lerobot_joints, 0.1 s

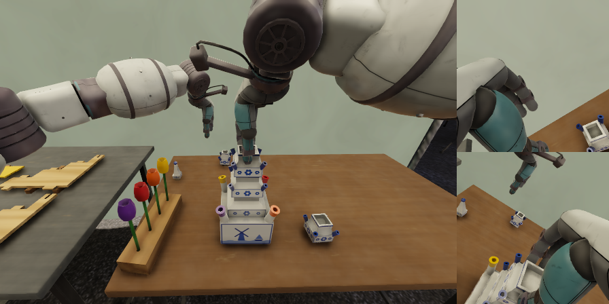R joints 142 32 -78 121 74 -93 78, 638 39 1061, 1 0 -100, 99 17 1, 45, tips 21 24 153, 31 89 155, 6 89 154. L joints 136 39 -91 79 67 -72 53, 969 229 966, 0 0 -100, -99 -17 0, 51, tips 21 -22 153, 30 -93 154, 6 -94 154. Torso joints 269. Head 10 28. Camera 271 16 1245, 87 15 -47, 17 -98 0
{"right_j1.pos": 141.8, "right_j2.pos": 32.0, "right_j3.pos": -78.2, "right_j4.pos": 121.0, "right_j5.pos": 74.4, "right_j6.pos": -93.3, "right_j7.pos": 78.2, "right_grip.pos": 38, "right_thumb_x.pos": 21.4, "right_thumb_y.pos": 23.7, "right_thumb_z.pos": 153.4, "right_index_x.pos": 30.9, "right_index_y.pos": 88.5, "right_index_z.pos": 154.7, "right_middle_x.pos": 5.7, "right_middle_y.pos": 89.5, "right_middle_z.pos": 154.3, "left_j1.pos": 135.9, "left_j2.pos": 38.9, "left_j3.pos": -91.1, "left_j4.pos": 78.5, "left_j5.pos": 67.2, "left_j6.pos": -72.2, "left_j7.pos": 52.9, "left_grip.pos": 43, "left_thumb_x.pos": 21.5, "left_thumb_y.pos": -22.5, "left_thumb_z.pos": 153.3, "left_index_x.pos": 29.7, "left_index_y.pos": -93.5, "left_index_z.pos": 154.2, "left_middle_x.pos": 5.8, "left_middle_y.pos": -93.9, "left_middle_z.pos": 154.1, "t1.pos": 268.7, "pan.pos": 10.0, "tilt.pos": 28.1}

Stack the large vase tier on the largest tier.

{"right_j1.pos": 141.8, "right_j2.pos": 32.0, "right_j3.pos": -78.2, "right_j4.pos": 120.9, "right_j5.pos": 74.4, "right_j6.pos": -93.3, "right_j7.pos": 78.1, "right_grip.pos": 47, "right_thumb_x.pos": 21.4, "right_thumb_y.pos": 17.2, "right_thumb_z.pos": 153.4, "right_index_x.pos": 29.9, "right_index_y.pos": 97.6, "right_index_z.pos": 154.7, "right_middle_x.pos": 5.7, "right_middle_y.pos": 96.6, "right_middle_z.pos": 154.3, "left_j1.pos": 135.9, "left_j2.pos": 38.9, "left_j3.pos": -91.1, "left_j4.pos": 78.5, "left_j5.pos": 67.2, "left_j6.pos": -72.2, "left_j7.pos": 52.9, "left_grip.pos": 42, "left_thumb_x.pos": 21.6, "left_thumb_y.pos": -22.5, "left_thumb_z.pos": 153.3, "left_index_x.pos": 29.7, "left_index_y.pos": -93.4, "left_index_z.pos": 154.0, "left_middle_x.pos": 5.8, "left_middle_y.pos": -93.3, "left_middle_z.pos": 154.1, "t1.pos": 268.7, "pan.pos": 10.0, "tilt.pos": 28.2}
